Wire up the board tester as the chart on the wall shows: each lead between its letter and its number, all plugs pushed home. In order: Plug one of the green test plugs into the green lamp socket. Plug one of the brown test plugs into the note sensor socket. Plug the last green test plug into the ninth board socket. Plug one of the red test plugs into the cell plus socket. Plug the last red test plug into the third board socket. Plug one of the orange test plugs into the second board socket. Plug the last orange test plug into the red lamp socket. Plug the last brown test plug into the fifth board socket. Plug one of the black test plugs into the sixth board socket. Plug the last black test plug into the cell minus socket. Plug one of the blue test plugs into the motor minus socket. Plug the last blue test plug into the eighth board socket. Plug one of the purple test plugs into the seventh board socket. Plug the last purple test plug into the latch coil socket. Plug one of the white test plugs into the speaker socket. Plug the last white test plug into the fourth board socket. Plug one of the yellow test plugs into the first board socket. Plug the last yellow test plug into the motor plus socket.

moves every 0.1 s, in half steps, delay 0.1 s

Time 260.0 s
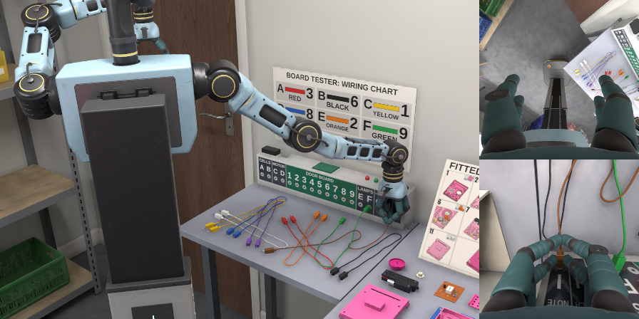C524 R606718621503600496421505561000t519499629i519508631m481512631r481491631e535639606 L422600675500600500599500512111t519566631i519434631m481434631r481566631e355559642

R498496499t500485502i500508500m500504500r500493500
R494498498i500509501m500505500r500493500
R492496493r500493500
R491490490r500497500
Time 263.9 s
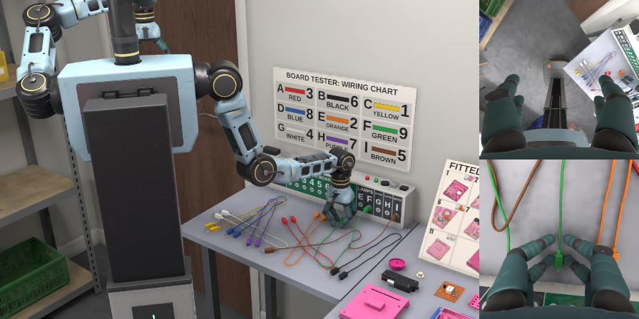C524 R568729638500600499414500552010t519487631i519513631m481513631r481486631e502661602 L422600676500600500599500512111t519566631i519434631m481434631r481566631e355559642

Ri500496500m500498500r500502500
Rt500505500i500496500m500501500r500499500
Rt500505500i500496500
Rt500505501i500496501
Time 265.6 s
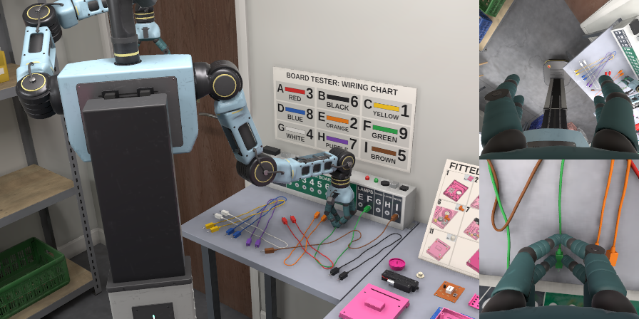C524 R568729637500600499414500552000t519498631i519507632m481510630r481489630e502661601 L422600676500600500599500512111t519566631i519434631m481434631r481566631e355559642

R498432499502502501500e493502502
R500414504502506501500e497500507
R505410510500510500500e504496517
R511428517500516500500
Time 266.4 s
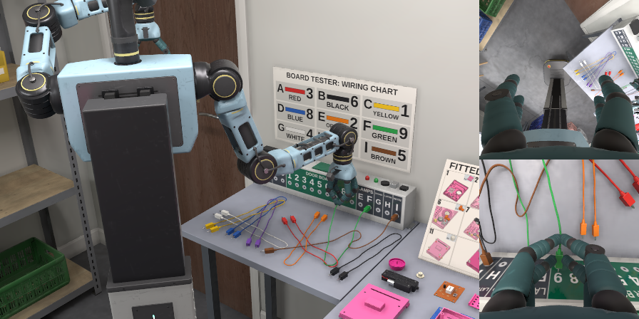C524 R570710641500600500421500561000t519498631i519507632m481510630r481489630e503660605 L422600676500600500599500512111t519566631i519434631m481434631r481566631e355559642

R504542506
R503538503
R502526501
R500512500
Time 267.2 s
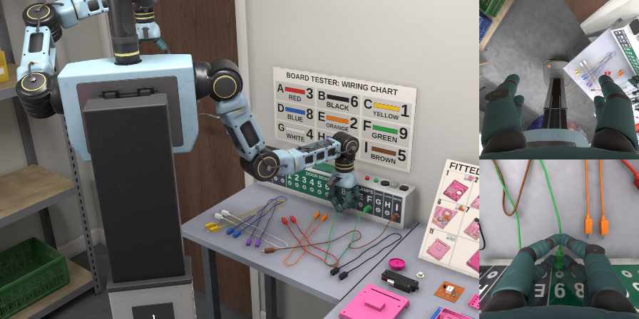C524 R572718643500600500424500565000t519498631i519507632m481510630r481489630e504659607 L422600676500600500599500512111t519566631i519434631m481434631r481566631e355559642

R500498500500496500500
R501500503500492500500
R504500506
R506500507
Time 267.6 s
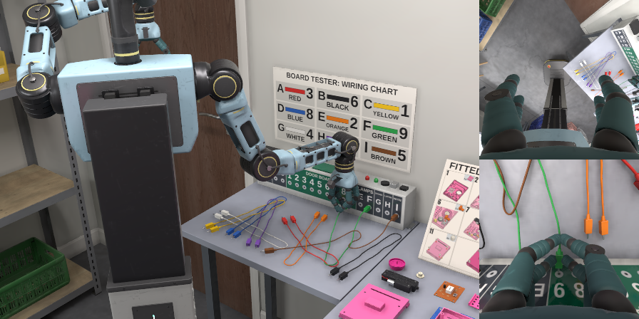C524 R572718644500600500422500563000t519498631i519507632m481510630r481489630e505659607 L422600676500600500599500512111t519566631i519434631m481434631r481566631e355559642

R505498508
R507496509
R509496510
R508496512
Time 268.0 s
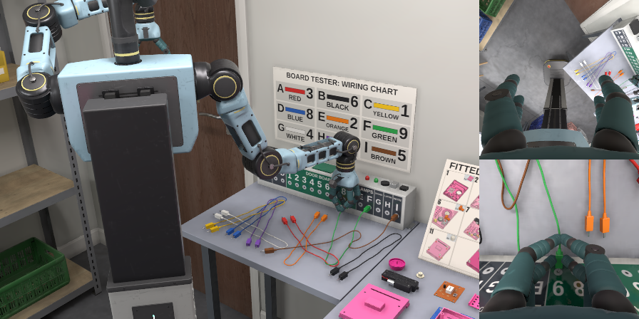C524 R573719645500600500421500562000t519498631i519507632m481510630r481489630e506658608 L422600676500600500599500512111t519566631i519434631m481434631r481566631e355559642

R510498514
R513498516
R515498516
R516498519
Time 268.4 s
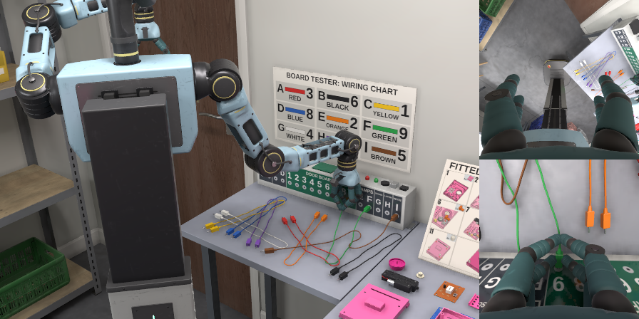C524 R575718647499600499422500562000t519498631i519507632m481510630r481489630e508657610 L422600676500600500599500512111t519566631i519434631m481434631r481566631e355559642

hold
hold
hold
hold
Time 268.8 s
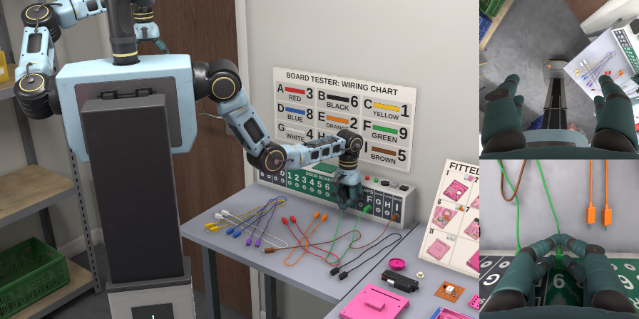C524 R575718648499600499422500562000t519498631i519507632m481510630r481489630e510656611 L422600675500600500599500512111t519566631i519434631m481434631r481566631e355559642

hold
R506498507t500526481i500461468m500465474r500536474
R503498503t500511492i500477485m500479488r500522488
R499498502t500492498i500500496m500498498r500502498
R498498499t500486500i500510499m500506501r500495501
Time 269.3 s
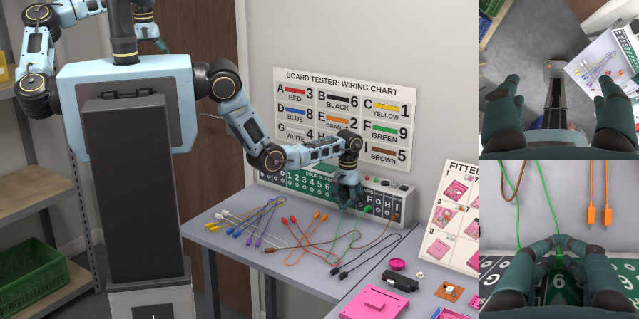C524 R575718648499600499421500562000t519496631i519506632m481511630r481489631e510656611 L422600676500600500599500512111t519566631i519434631m481434631r481566631e355559642

R495498496m500506501r500494501
R493498491m500507501
R491490490m500503501
R493482491r500499500
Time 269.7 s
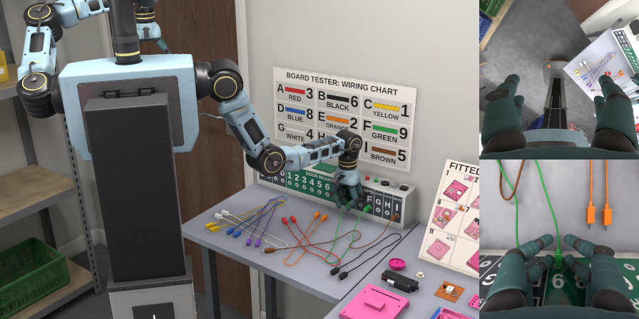C524 R575718648500600500421500562016t519484631i519516631m481517631r481483631e509657610 L423600677500600500599500512111t519566631i519434631m481434631r481566631e355559642

R492468493500498500500m500499500r500501500
R488458493500496500500e487506499
R470462495500486500500
R446474495500476500500
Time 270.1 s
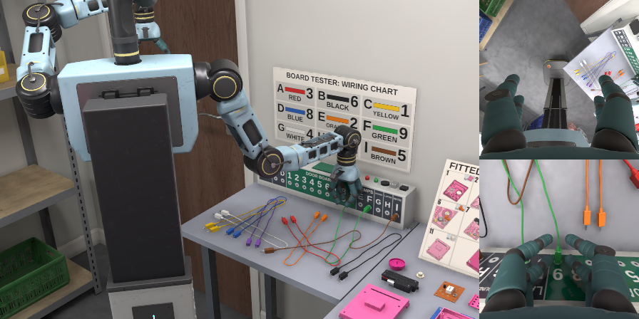C524 R574713646500600500421500561017t519483631i519517631m481517631r481483631e507658609 L422600676500600500599500512111t519566631i519434631m481434631r481566631e355559642

R415488493500460500500
R388496490500448500500
R371498490499438502500
R363500489499434502500e417514436
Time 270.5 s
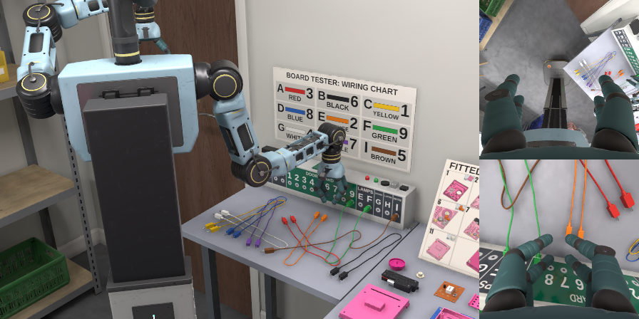C524 R559711645501600500409501541017t519483631i519517631m481517631r481484631e498662603 L422600676500600500599500512111t519566631i519434631m481434631r481566631e355559642

R361500490499432502500e420506435
R364502491499434502500e424500435
R376504494501442503500e437494440
R395508494500450504500e453492450
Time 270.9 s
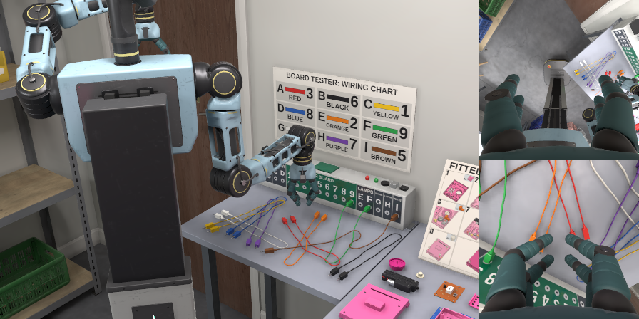C524 R537711644502600500400502503017t519483631i519517631m481517631r481484631e484663591 L422600676500600499599500512111t519566631i519434631m481434631r481566631e355559642

R427508496500466504500e468492466
R456508496499478502500
R480506497
R492502499
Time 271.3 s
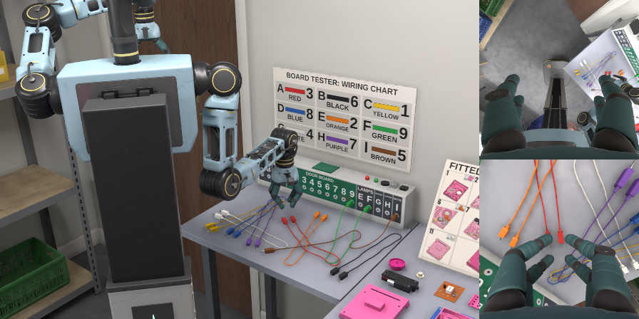C524 R525712643500600500401500483017t519483631i519517631m481517631r481484631e477662584 L422600676500600500599500512111t519566631i519434631m481434631r481566631e355559642

hold
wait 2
R500506496500498500500
R501516492500496500500e514498486
R503536486502492501500e523496472
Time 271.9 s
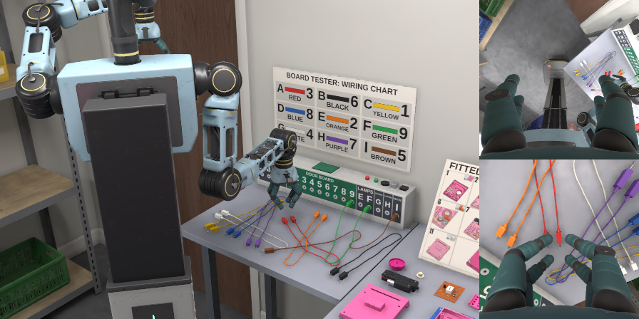C524 R524713644500600500402500482017t519483631i519517631m481517631r481484631e477662583 L422600676500600500599500512111t519566631i519434631m481434631r481566631e355559642

R503552480502490501500
R503562482502490501500
R501562485500492500500
R499552491
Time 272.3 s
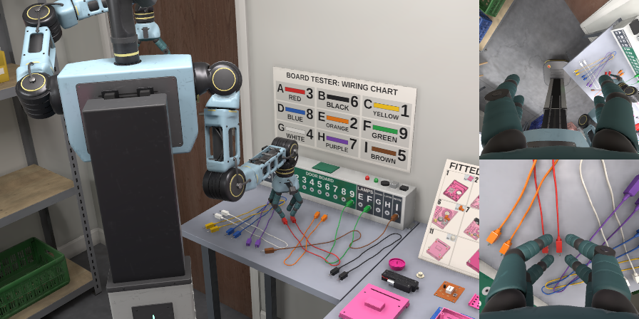C524 R525721641500600500403500477017t519483631i519517631m481517631r481484631e480661579 L422600676500600500599500512111t519566631i519434631m481434631r481566631e355559642

R500540496
R499524497
R499512497
R499504497
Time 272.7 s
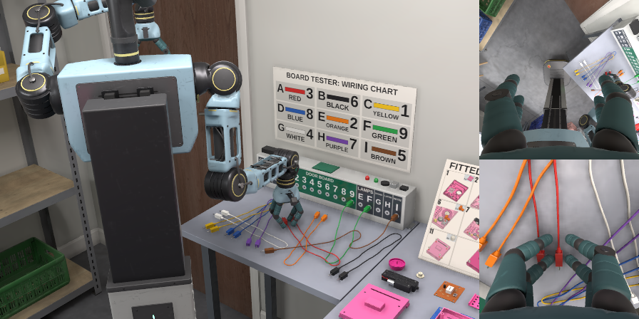C524 R525729640500600500403500475017t519483631i519517631m481517631r481484631e481661579 L422600676500600500599500512111t519566631i519434631m481434631r481566631e355559642

hold
hold
Rt500505500i500495500m500495500r500506500
R499498497
Rt500505500i500495500m500495500
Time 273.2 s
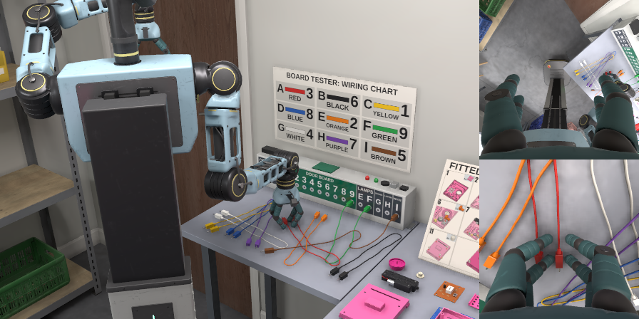C524 R525729640500600500403500475015t519484631i519516631m481516631r481484631e481661579 L422600676500600500599500512111t519566631i519434631m481434631r481566631e355559642

Rt500505500i500495500
R498498499t500505500i500495500m500499499r500501499
Rt500505500i500495500m500500499
Rt500505500i500495500
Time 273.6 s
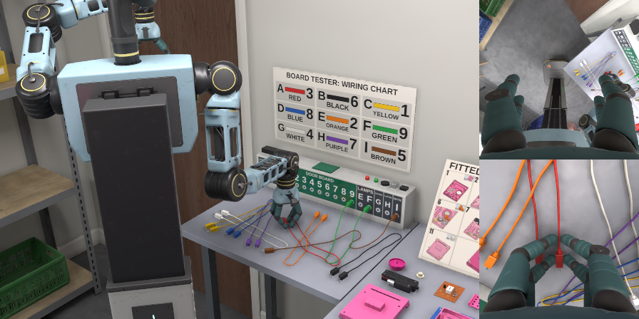C524 R525729640500600500403500475002t519491631i519510631m481513632r481487632e481661579 L422600676500600500599500512111t519566631i519434631m481434631r481566631e355559642

Rt500505500i500495500
Rt500506500i500494500
Rt500506499i500493499
Rt500508496i500489495m500491497r500509497
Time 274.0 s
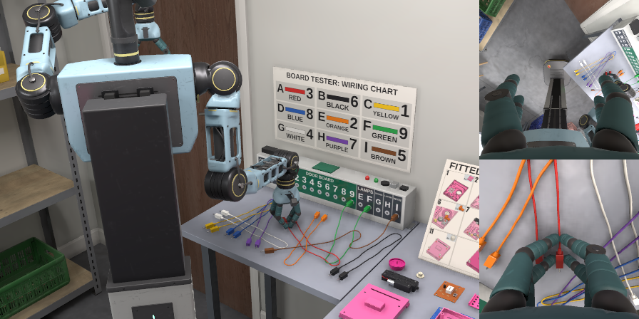C524 R525729640500600500403500475000t519494632i519508633m481514631r481487631e481661579 L422600676500600500599500512111t519566631i519434631m481434631r481566631e355559642

Rt500519489i500472483m500474488r500526487
Rt500529480i500460468m500462475r500538474
Rt499531478i500457463m500459470r500540469
Rm500460470
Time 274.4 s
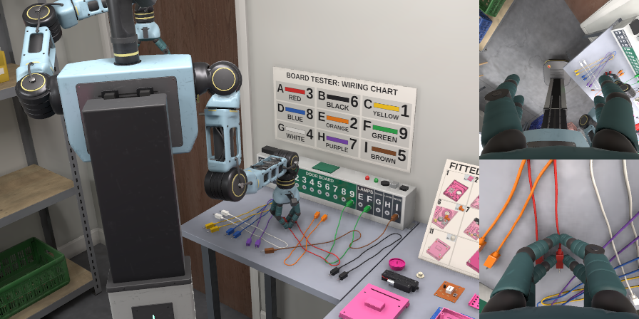C524 R525729640500600500403500475000t519496631i519506632m481512631r481490631e481661579 L422600676500600500599500512111t519566631i519434631m481434631r481566631e355559642

Ri500458464
hold
R499498497
R499492497
R499482497
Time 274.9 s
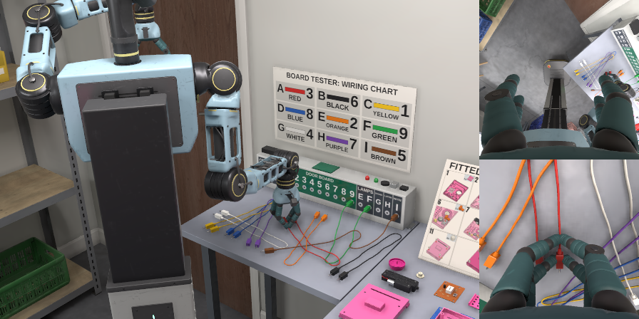C524 R525729640500600500403500475000t518497631i519506632m481511631r481490631e481661579 L422600676500600500599500512111t519566631i519434631m481434631r481566631e355559642

R498458499
R497432503e496500500
R490414515500508500500
R483410534500516500500
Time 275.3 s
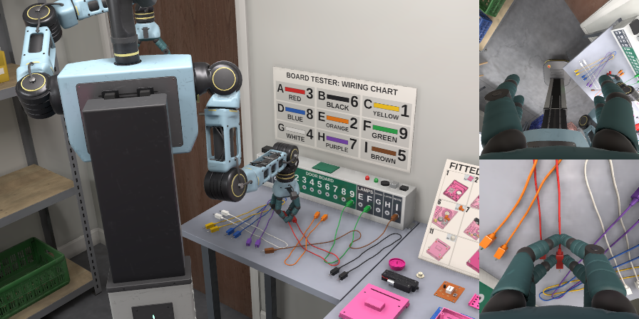C524 R525721641500600500403500475000t518497631i519506632m481511631r481490631e481661578 L422600676500600500599500512111t519566631i519434631m481434631r481566631e355559642

R471428564500530500500
R461450592500540500500
R452474616499550502500t500528480e476512609
R445488629500556500500e470504619
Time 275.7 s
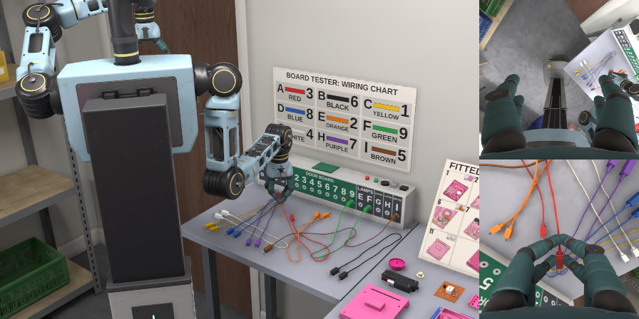C524 R520710652500600500400500493000t518497631i519506632m481511631r481490631e479663586 L422600676500600500599500512111t519566631i519434631m481434631r481566631e355559642

R443496634502558501500e467494622
R441496634502558501500e468486618
R441496634502558501500e471476617
R441496632501558498500
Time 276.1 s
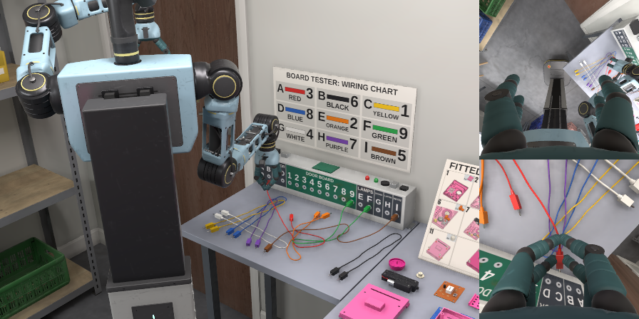C524 R510709675499600500404499527000t518497631i519506632m481511631r481490631e474662606 L422600676500600500599500512111t519566631i519434631m481434631r481566631e355559642

R443498628503556499500
R446500619503552499500
R457510597503540499500
R467522569503530499500
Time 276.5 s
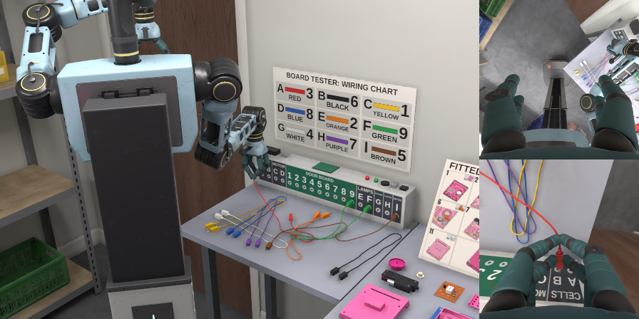C524 R501710697500600500418500557000t518497631i519506632m481511631r481490631e471657625 L422600676500600500599500512111t519566631i519434631m481434631r481566631e355559642

R483538539
R495546518504508501500
R502540505
R504528501
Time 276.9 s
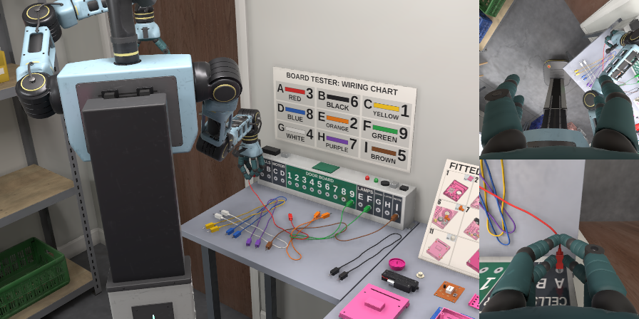C524 R498716705500600500424500565000t518497631i519506632m481511631r481490631e472653633 L422600676500600500599500512111t519566631i519434631m481434631r481566631e355559642

hold
R501504498
hold
hold
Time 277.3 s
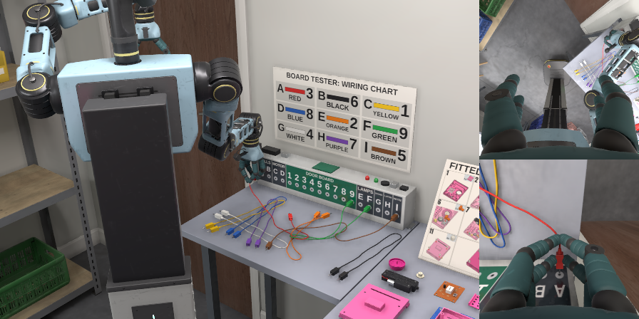C524 R499719705500600500424499565000t518497631i519506632m481511631r481490631e473653633 L422600676500600500599500512111t519566631i519434631m481434631r481566631e355559642

hold
hold
R502500501
R505502504498498499500
R508502507
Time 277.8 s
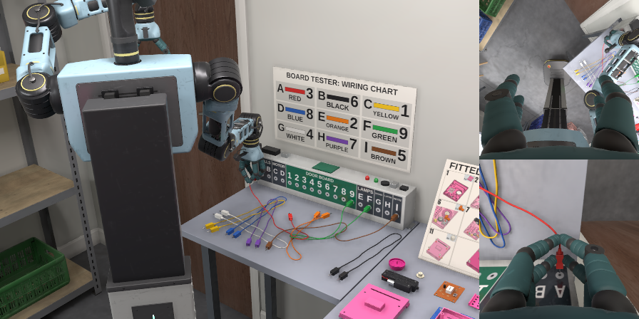C524 R499719705500600501424499565000t518497631i519506632m481511631r481490631e473653633 L422600676500600500599500512111t519566631i519434631m481434631r481566631e355559642

R509500510
R507498509
R508496507
R510494508
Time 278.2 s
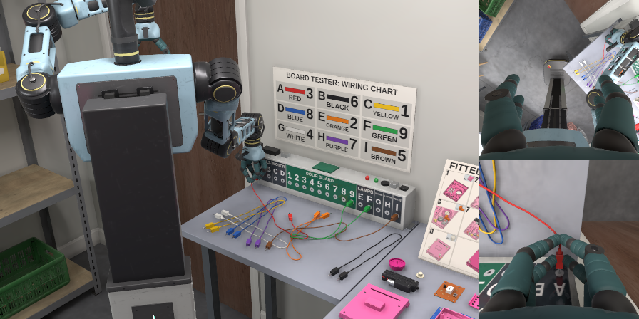C524 R500719707500600500423500564000t518497631i519506632m481511631r481490631e475651635 L422600676500600500599500512111t519566631i519434631m481434631r481566631e355559642

R511494511
R514496514
R515498516
R517498517
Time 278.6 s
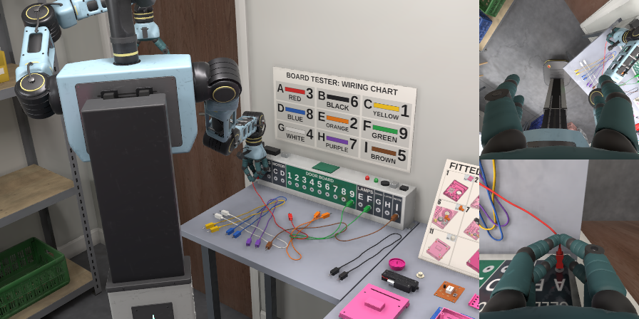C524 R501719708500600499423500564000t518497631i519506632m481511631r481490631e477650637 L422600676500600500599500512111t519566631i519434631m481434631r481566631e355559642

R518496520
R515498516
hold
hold
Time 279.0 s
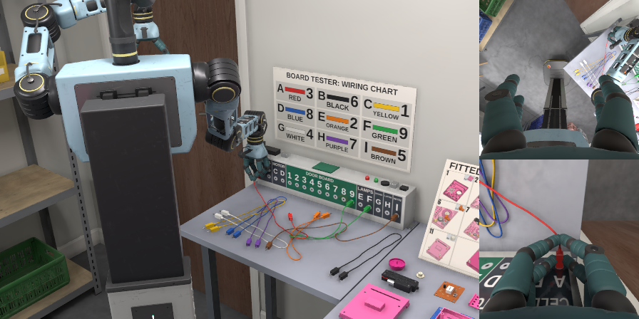C524 R502719710499600499423500564000t519497631i519506632m481511631r481490631e479649640 L421600675500600500599500512111t519566631i519434631m481434631r481566631e355559642

hold
R510498508i500459465m500461471r500539470
R505498504t500519487i500468476m500469480r500531480
R504500501t500501496i500490492m500488494r500511494
R501500498t500488500i500508499m500503500r500496500
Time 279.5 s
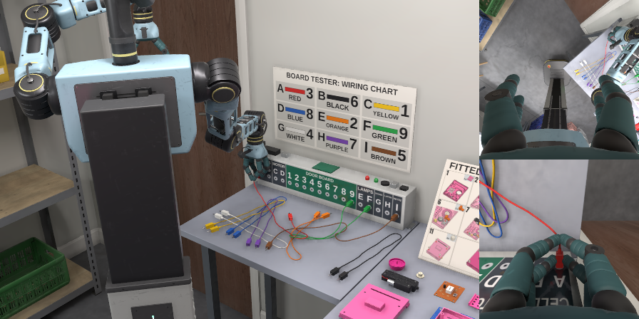C524 R502719710499600499423500564000t519497631i519506632m481511631r481490631e479649640 L421600676500600500599500512111t519566631i519434631m481434631r481566631e355559642

R500500496t500487501i500511500m500506500r500494500
R497498492r500494500
R495490492m500504501
R495480492t500499500m500501500r500498500
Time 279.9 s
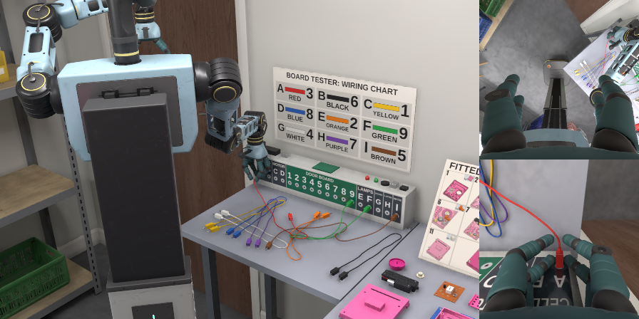C524 R503719710500600500423500564014t519484631i519514631m481516631r481485631e478650638 L422600677500600500599500512111t519566631i519434631m481434631r481566631e355559642

R495466490r500500501
R497456484501496498500r500501500
R508462469500490500500e483512478
R520472448500482500500
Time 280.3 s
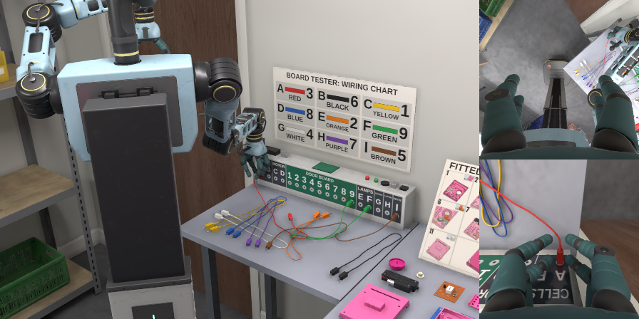C524 R502714708500600500423500564017t519483631i519517631m481517631r481483631e476651636 L422600676500600500599500512111t519566631i519434631m481434631r481566631e355559642

R536488417498472499500
R547494394498462499500
R555498378498454499500
R562498371498452499500
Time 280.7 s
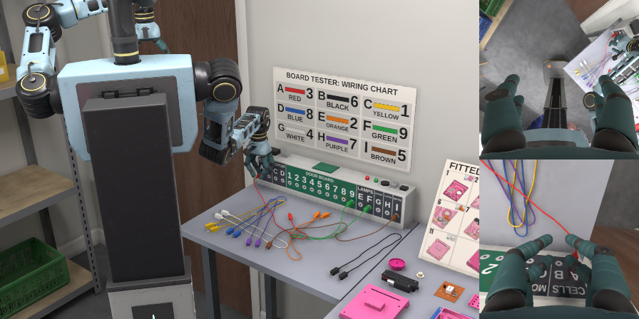C524 R507711697500600500415500552017t519483631i519517631m481517631r481483631e474656627 L422600676500600499599500512111t519566631i519434631m481434631r481566631e355559642

R563500368498450499500e522530402
R562500370498450499500e524524402
R560500369498450499500e525518400
R559500373498452499500e529512402
